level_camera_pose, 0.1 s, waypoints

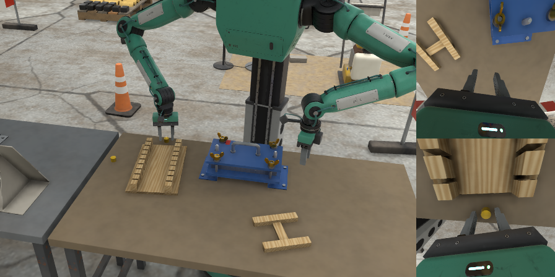R -176 1006 1612, 0 100 0, -100 0 -7, 42. L 356 847 1228, 1 100 0, 46 0 89, 38. Base. Camera 1879, 1 53 85, 100 -1 0
R456751653500600500400500493042 L589712557501600500546500589038 B500500500

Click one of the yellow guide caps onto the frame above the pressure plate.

R456753653500600500400500492042 B499500500
